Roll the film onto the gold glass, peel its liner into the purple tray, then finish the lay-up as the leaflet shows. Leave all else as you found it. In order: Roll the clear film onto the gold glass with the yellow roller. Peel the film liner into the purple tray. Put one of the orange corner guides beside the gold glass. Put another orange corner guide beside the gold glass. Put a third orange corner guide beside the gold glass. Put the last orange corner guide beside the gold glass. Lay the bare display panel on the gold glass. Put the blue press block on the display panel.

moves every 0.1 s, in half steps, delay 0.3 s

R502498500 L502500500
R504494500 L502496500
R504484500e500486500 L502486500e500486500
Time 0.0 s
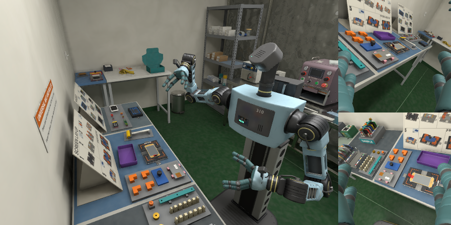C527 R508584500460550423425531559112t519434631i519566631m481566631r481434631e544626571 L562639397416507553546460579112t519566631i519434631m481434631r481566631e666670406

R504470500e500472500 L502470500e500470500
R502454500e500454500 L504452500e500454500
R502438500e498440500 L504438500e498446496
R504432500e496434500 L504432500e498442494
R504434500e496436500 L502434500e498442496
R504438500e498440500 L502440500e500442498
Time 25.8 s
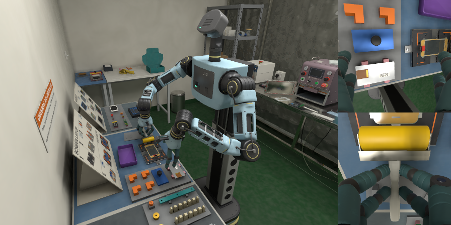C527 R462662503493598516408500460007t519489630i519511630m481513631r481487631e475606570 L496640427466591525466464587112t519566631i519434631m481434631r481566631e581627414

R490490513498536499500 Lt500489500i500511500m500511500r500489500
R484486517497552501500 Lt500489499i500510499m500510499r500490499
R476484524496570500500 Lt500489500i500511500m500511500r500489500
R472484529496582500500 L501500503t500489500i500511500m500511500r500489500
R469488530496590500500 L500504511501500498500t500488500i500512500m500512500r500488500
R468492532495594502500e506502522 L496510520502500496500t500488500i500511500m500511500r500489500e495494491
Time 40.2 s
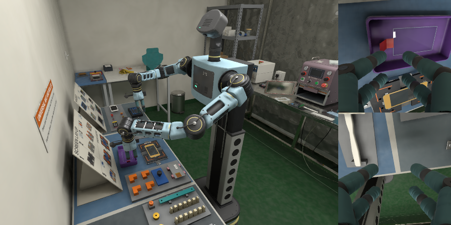C527 R451640545509600502474500596042t519471631i519529631m481529631r481471631e488594608 L449661452495595531470469590020t519518631i519482631m481482631r481518631e528605424

L565496402457486533500
L569506397453484536500e604510417
L568512401454486534500
L555516419461488529500
L543520438469492521500
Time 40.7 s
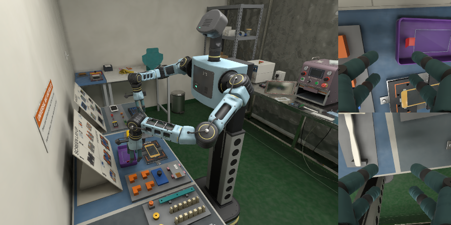C527 R451640545509600502474501596042t519471631i519529631m481529631r481471631e488594608 L456657440480597512467482593044t519530631i519470631m481470631r481530632e540608411

L527518459479494513500
L517516477
L509510491
hold
hold
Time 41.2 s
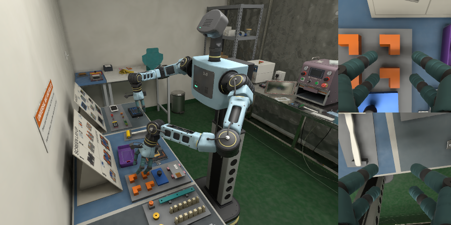C527 R451640545509600502474500596042t519471631i519529631m481529631r481471631e488594608 L465660424462591486462499592044t519530631i519470631m481470631r481530631e557609401

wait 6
L500502500
L500506500
L500516500
L500522500
L500528500
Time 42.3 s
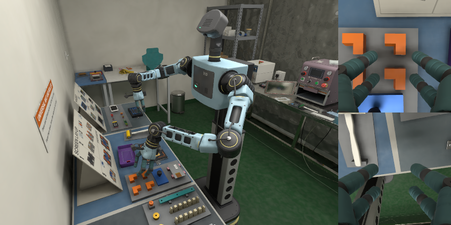C527 R451640545509600502474500596042t519471631i519529631m481529631r481471631e488594608 L466661422461591483461500592044t519530631i519470631m481470631r481530631e558609401

L502528501t500495500i500506500m500506500r500494500
L502524501
L502518501t500495500
Lm500502500
Lt500495498i500509497m500510497r500490497
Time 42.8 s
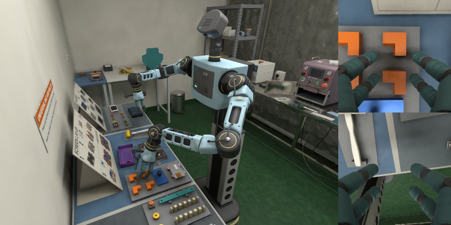C527 R451640545509600502474500596042t519471631i519529631m481529631r481471631e488594608 L465665422461591483461500592043t519529631i519470631m481471631r481530632e557610402

Lt500488496i500519493m500520493r500480493
Lt500484494i500525489m500528489r500473489
Lt500489496i500518492m500525490r500475490
Lt500507503i500488504m500502500r500498500
Li500482508
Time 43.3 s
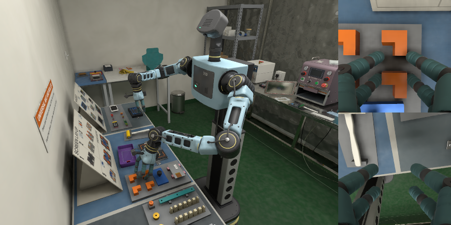C527 R451640545509600502474500596042t519471631i519529631m481529631r481471631e488594608 L465668423461591483461500592022t519521630i519482629m481476631r481524631e558611403

Lt500510504m500503500
Lr500496500
L503496499m500505500
L503490499m500506500r500495500
L503480499i500499500m500507499
